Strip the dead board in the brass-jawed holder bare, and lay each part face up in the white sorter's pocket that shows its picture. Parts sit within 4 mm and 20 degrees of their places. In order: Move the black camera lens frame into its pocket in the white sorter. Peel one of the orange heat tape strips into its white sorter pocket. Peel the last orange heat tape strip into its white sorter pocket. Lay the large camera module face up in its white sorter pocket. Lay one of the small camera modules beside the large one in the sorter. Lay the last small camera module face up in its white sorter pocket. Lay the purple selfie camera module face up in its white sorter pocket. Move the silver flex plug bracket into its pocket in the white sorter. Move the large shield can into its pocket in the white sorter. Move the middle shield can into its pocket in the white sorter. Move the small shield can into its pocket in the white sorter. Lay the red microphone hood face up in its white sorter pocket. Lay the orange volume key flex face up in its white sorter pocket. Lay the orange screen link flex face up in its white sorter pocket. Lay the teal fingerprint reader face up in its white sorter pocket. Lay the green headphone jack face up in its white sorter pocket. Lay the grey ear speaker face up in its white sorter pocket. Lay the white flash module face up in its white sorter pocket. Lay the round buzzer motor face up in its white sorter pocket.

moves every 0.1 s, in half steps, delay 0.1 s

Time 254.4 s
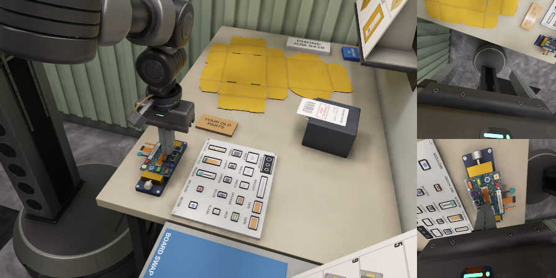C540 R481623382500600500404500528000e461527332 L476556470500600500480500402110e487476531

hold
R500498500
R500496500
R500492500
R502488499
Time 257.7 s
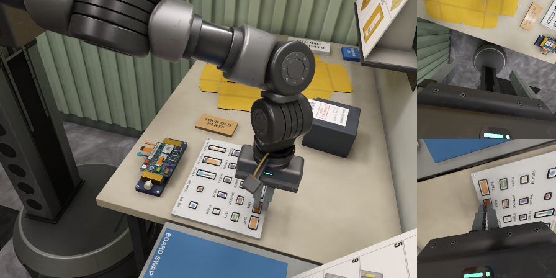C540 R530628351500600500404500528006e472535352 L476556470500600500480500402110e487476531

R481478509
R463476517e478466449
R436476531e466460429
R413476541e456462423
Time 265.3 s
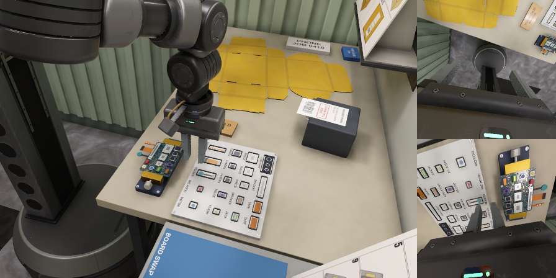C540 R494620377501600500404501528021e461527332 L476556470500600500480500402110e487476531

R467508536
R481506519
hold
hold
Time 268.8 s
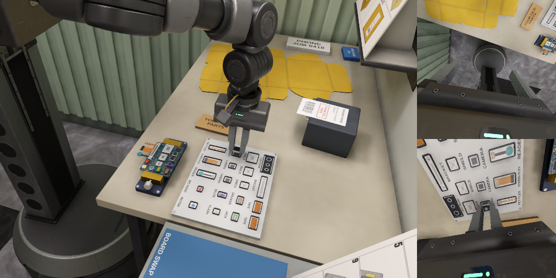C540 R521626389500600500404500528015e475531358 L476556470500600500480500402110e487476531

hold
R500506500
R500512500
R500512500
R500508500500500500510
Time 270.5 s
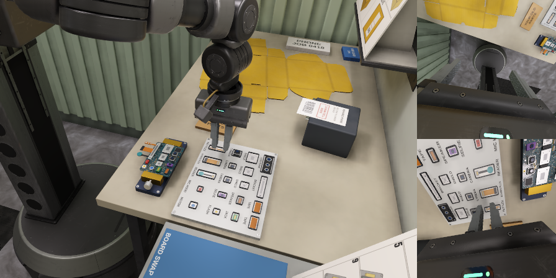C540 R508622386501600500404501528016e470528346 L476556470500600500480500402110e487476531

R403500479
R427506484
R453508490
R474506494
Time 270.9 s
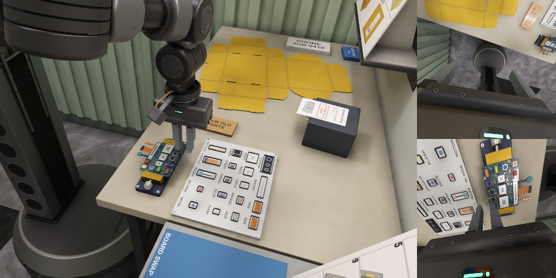C540 R489621382501600500404501528016e462528334 L476556470500600500480500402110e487476531

hold
R496502501
hold
hold
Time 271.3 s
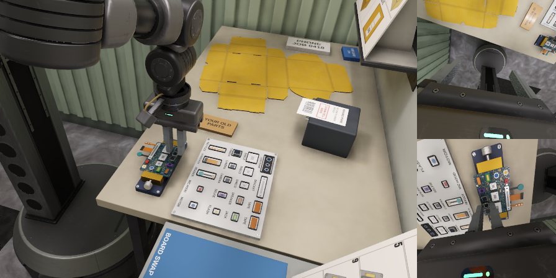C540 R485622382500600500404500528016e461528332 L476556470500600500480500402110e487476531

hold
R500504500
R500510500
R500510500
R500508500
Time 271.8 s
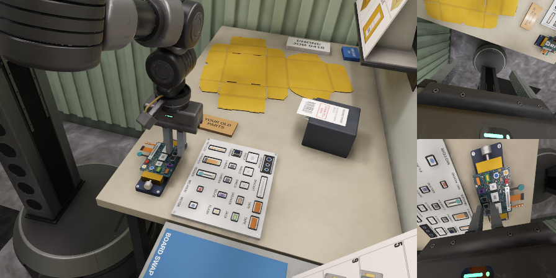C540 R485623382500600500404500528016e461530332 L476556470500600500480500402110e487476531

hold
hold
hold
R500500500500500500491
hold
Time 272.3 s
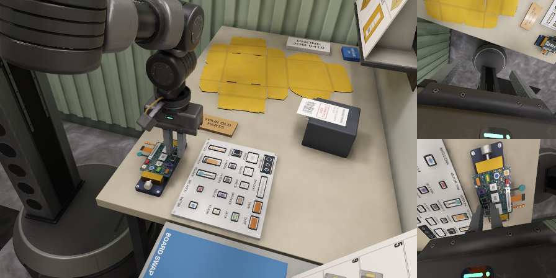C540 R485624382500600500404500528016e461530332 L476556470500600500480500402110e487476531

hold
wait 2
R500498500500500500497
R500496500500500500497
R500496500500500500497
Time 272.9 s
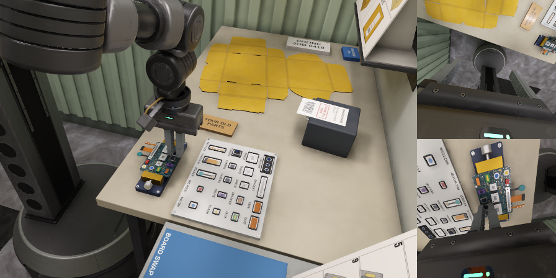C540 R485624382500600500404500528010e461530332 L476556470500600500480500402110e487476531

R500494500500500500497
R502490499500500500497
R512486499500500500497
R530488498500500500497
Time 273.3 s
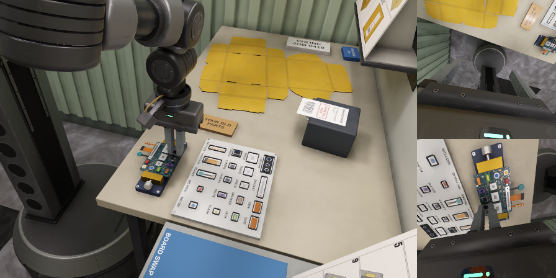C540 R486622382500600500404500528010e461529332 L476556470500600500480500402110e487476531

R555494497500500500497
R582500494500500500497e523492535
R600508494500500500497
R604516494
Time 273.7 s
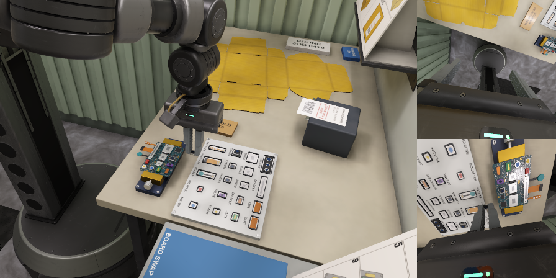C540 R498621381499600500404499528010e464528336 L476556470500600500480500402110e487476531

R592520495
R575518495
R551514495
R528510497
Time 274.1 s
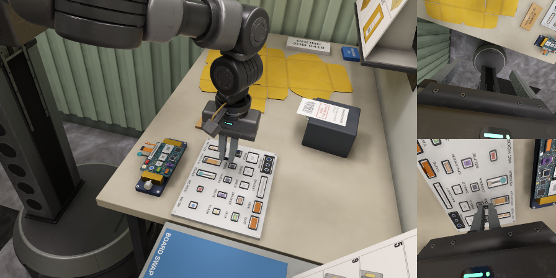C540 R515625380499600500404499528010e470530346 L476556470500600500480500402110e487476531

R512506499
hold
hold
R500500500
hold
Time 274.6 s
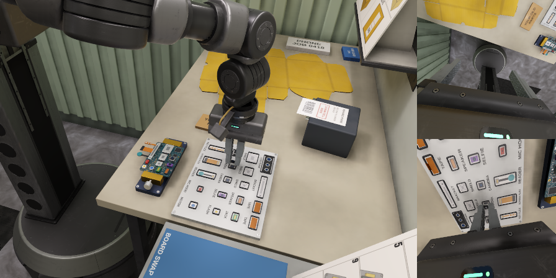C540 R518626379500600500404500528010e471531349 L476556470500600500480500402110e487476531

hold
R500506500
R500512500
R500512500
R500508500500500500510
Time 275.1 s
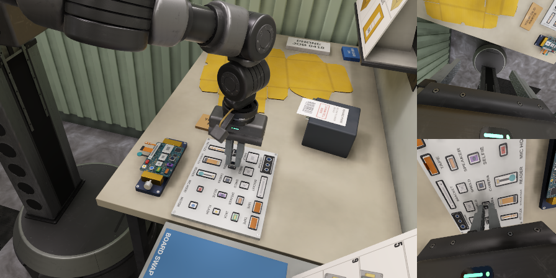C540 R518627379500600500404500528010e471532349 L476556470500600500480500402110e487476531

R500504500500500500506
hold
hold
R498498501
R498492501
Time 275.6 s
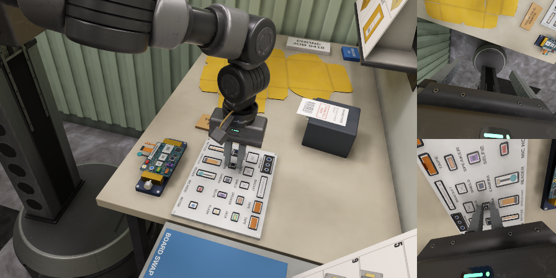C540 R518628379500600500404500528016e471533350 L476556470500600500480500402110e487476531

R496484501
R482476499
R463472497
R432472495
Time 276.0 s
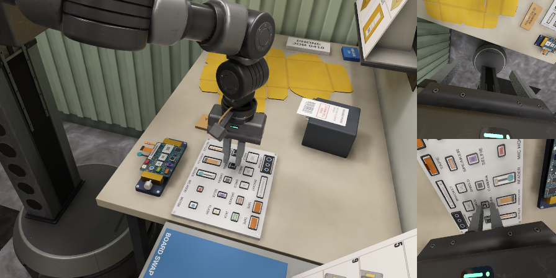C540 R516625380500600500404500528016e471531348 L476556470500600500480500402110e487476531

R406476494e463478433
R393484492e459482433
R390492491
R406498494
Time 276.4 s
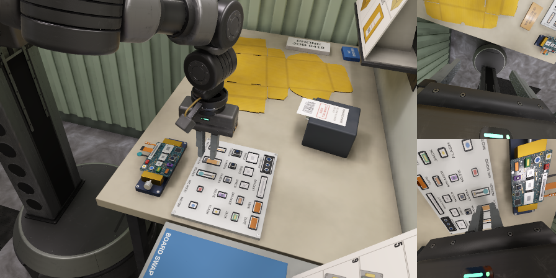C540 R500621378501600500404501528016e464527336 L476557470500600500480500402110e487476531

R429506497
R456508497
R476506498
R490502500
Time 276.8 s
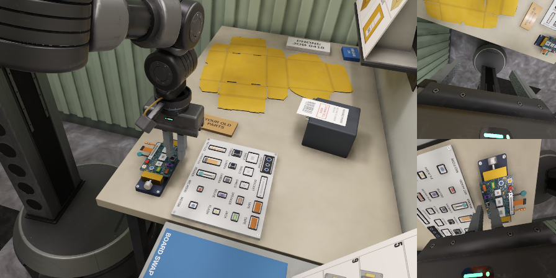C540 R485621377500600500404500528016e459528329 L476556470500600500480500402110e487476531

R496502501
hold
hold
hold
R500504500
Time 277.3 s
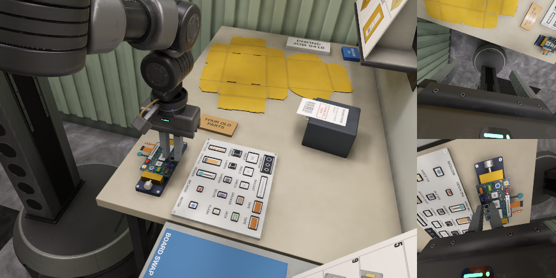C540 R484622377500600500404500528016e458528328 L476556470500600500480500402110e487476531

R500510500
R500512500
hold
R500502500
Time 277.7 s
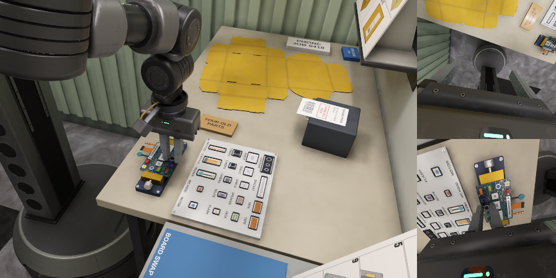C540 R484623377500600500404500528016e459530328 L476556470500600500480500402110e487476531

hold
R500500500500500500491
hold
hold
hold
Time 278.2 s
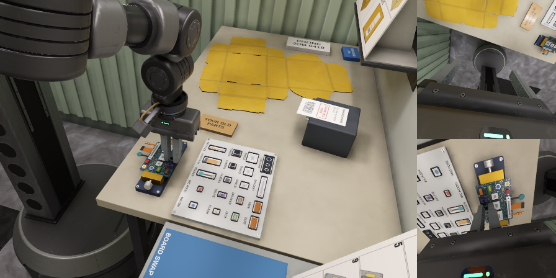C540 R484623377500600500404500528010e459530328 L476556470500600500480500402110e487476531

hold
R500500500500500500497
R500498500500500500497
R500496500500500500497
R502492499
R502490499
R512488496500500500497
R529490492500500500497
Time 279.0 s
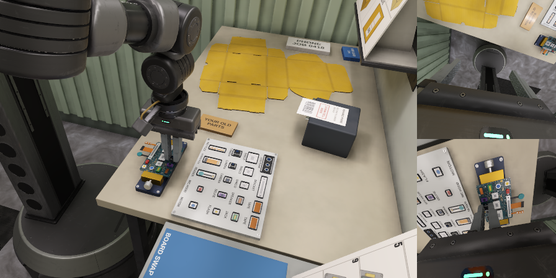C540 R484622377500600500404500528010e458529328 L476556470500600500480500402110e487476531

R554496486500500500497
R576502479500500500497e517492520
R590508474500500500497
R596514472
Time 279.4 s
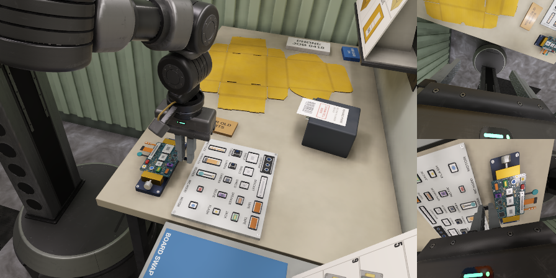C540 R494621374499600500404499528010e460528331 L476556470500600500480500402110e487476531

R587518474
R571516478
R548512485
R527510493
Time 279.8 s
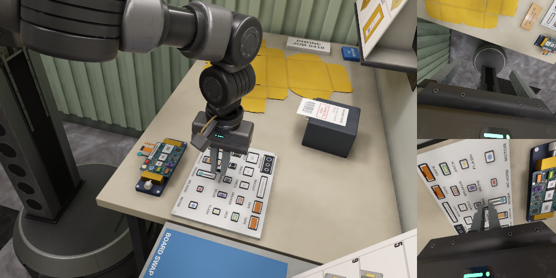C540 R511624369499600500404499528010e465530338 L476556470500600500480500402110e487476531

R510508497
hold
hold
hold
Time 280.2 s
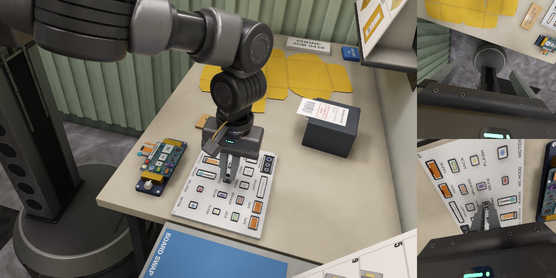C540 R514626368500600500404500528010e467531341 L476556470500600500480500402110e487476531

R500506500
R500512500
R500512500
R500508500499500498510
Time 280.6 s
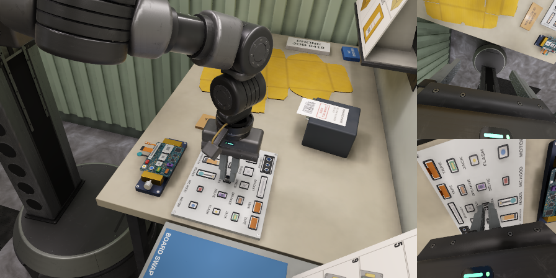C540 R514627368500600500404500528010e467532341 L476556470500600500480500402110e487476531

R500504500499500498506
R499500498500500500500
hold
hold
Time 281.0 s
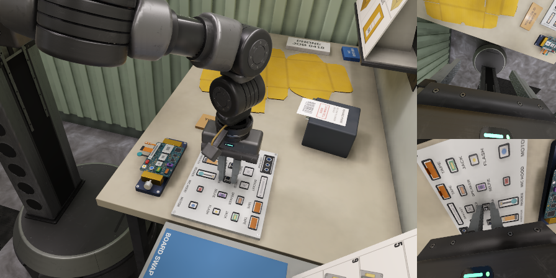C540 R514628368500600500404500528016e467532341 L476556470500600500480500402110e487476531

R500494500
R496486501
R484476505
R467470506500500500503
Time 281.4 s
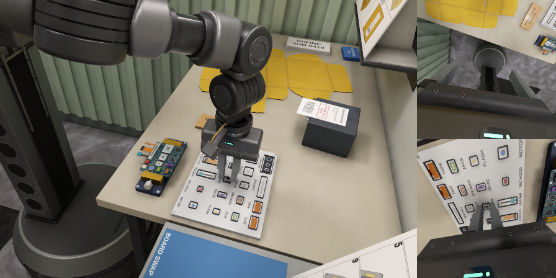C540 R514626368500600500404500528016e467532340 L476556470500600500480500402110e487476531

R438472510
R413476513e466482450
R399484517e465482451
R399490517
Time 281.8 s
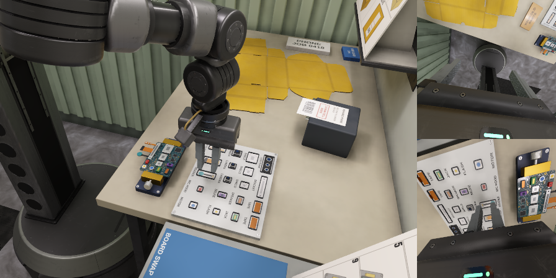C540 R498621371501600500404501528019e460527331 L476556470500600500480500402110e487476531

R412500515
R434506511
R460508507
R478506504
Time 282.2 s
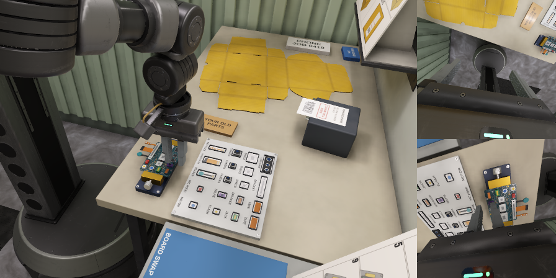C540 R485621373501600500404501528019e457527326 L476556470500600500480500402110e487476531

hold
hold
hold
R500506500
R498512501
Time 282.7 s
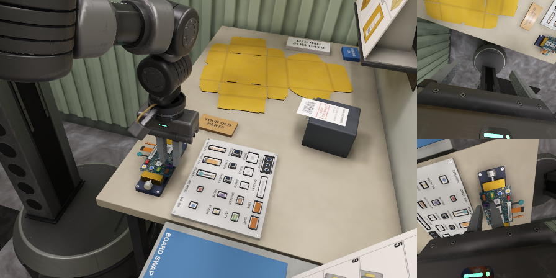C540 R483622373500600500404500528019e456528325 L476556470500600500480500402110e487476531

R498512501
R500506500
hold
hold
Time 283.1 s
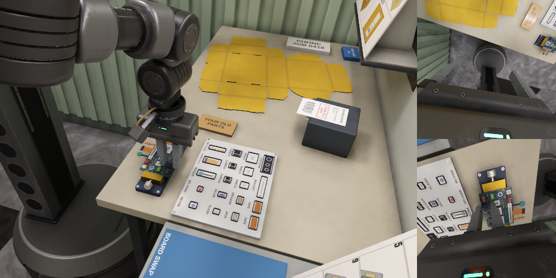C540 R483624373500600500404500528019e456530326 L476556470500600500480500402110e487476531

R500500500500500500489
hold
hold
hold
hold
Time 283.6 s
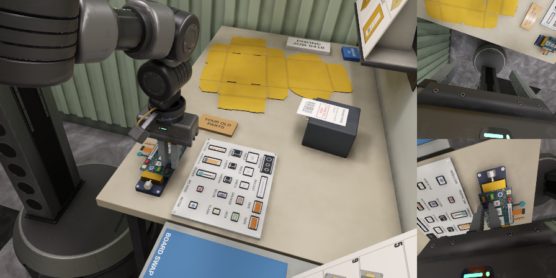C540 R483624373500600500404500528012e456530326 L476556470500600500480500402110e487476531

hold
R500500500500500500496
hold
R500498500
R500496500
R500494500
R500492500
R503488498
R519488489
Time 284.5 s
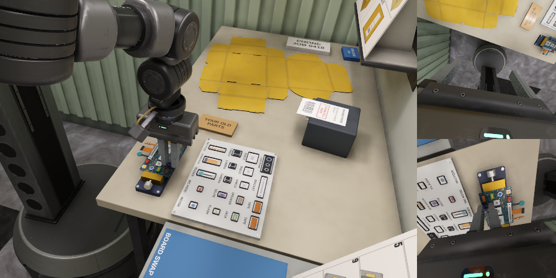C540 R483622373500600500404500528012e456529325 L476556470500600500480500402110e487476531

R538492480
R561500468
R579506460
R589512453e519500519
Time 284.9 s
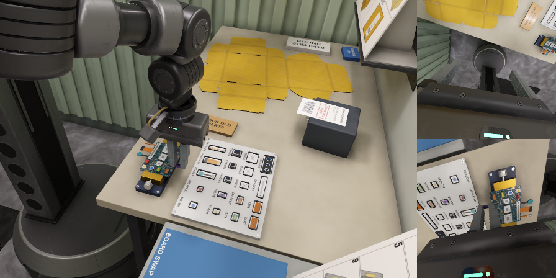C540 R490621370499600500404499528012e456528326 L476556470500600500480500402110e487476531

R586516452e523502528
R575516460
R556516469
R536512481
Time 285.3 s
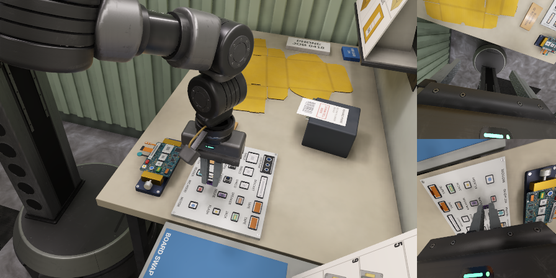C540 R507624361499600500404499528012e461529331 L476556470500600500480500402110e487476531

R517508490
hold
hold
R500500500
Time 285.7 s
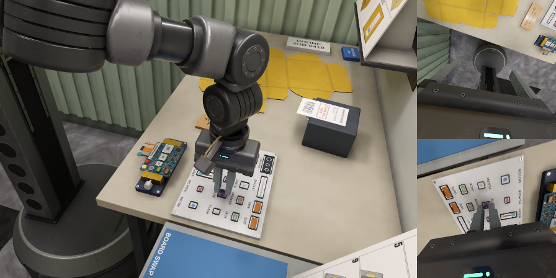C540 R511626358500600500404500528012e462530334 L476556470500600500480500402110e487476531

hold
hold
R498506501
R498512501
R500512500
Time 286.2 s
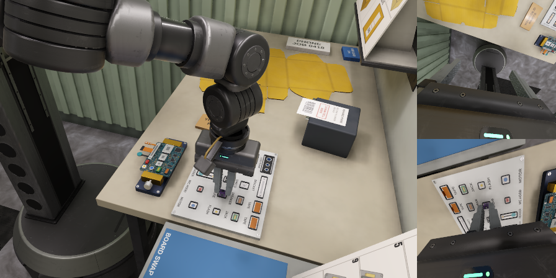C540 R512626358500600500404500528012e462531334 L476556470500600500480500402110e487476531

R500508500500500500510
R500504500499500498506
hold
hold
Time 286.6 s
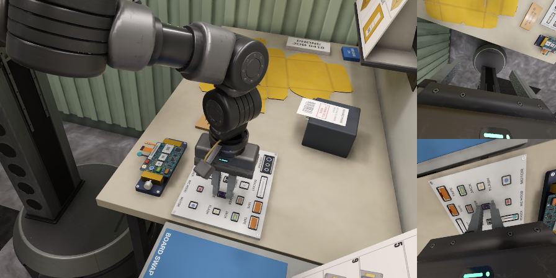C540 R511628358500600500404500528018e463532334 L476556470500600500480500402110e487476531

R500498500
R500492500
R497484502
R485476511
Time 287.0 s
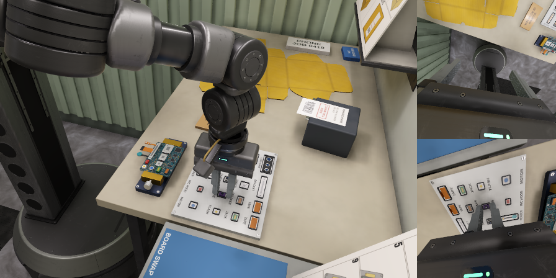C540 R511627358500600499404500528018e462532334 L476556470500600500480500402110e487476531

R468472521500500500491
R441472538
R420476553
R406484561501500502500e483490480
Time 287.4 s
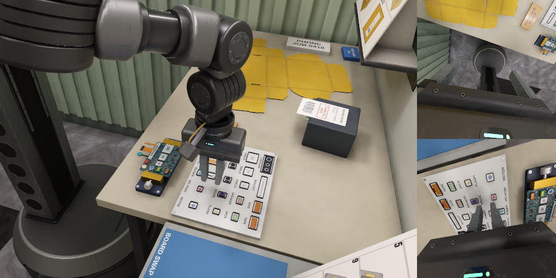C540 R503622364501600499404501528018e460529330 L476556470500600500480500402110e487476531

R404492565e491494487
R404498565e501486502
R407500563e509482513
R420504553e513492518
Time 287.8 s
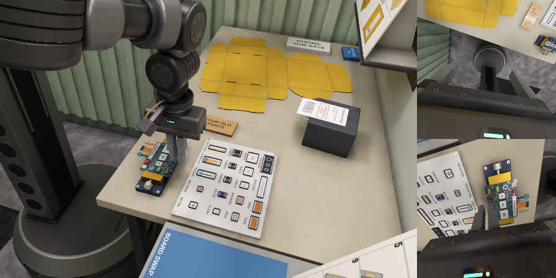C540 R485620376501600500404501528008e458527328 L476556470500600500480500402110e487476531

R438506540e512502516
R462508525
R478506514
hold
